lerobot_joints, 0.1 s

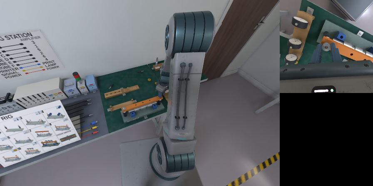R joints 3 25 -11 124 9 31 -63, 455 -83 143, 0 0 -100, -68 73 0, 22. Torso joints 567. Base. Head -9 52. Camera -2 139 772, 61 -9 -78, -15 -99 0
{"j1.pos": 2.6, "j2.pos": 25.0, "j3.pos": -10.9, "j4.pos": 124.5, "j5.pos": 9.1, "j6.pos": 31.4, "j7.pos": -63.2, "grip.pos": 20, "t1.pos": 567.1, "forward.pos": 0.0, "left.pos": 0.0, "turn_left.pos": 0.0, "pan.pos": -8.5, "tilt.pos": 51.6}

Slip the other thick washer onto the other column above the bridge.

{"j1.pos": 2.8, "j2.pos": 25.7, "j3.pos": -10.7, "j4.pos": 124.6, "j5.pos": 9.3, "j6.pos": 30.5, "j7.pos": -63.4, "grip.pos": 0, "t1.pos": 567.1, "forward.pos": 0.0, "left.pos": 0.1, "turn_left.pos": 0.0, "pan.pos": -8.4, "tilt.pos": 51.6}
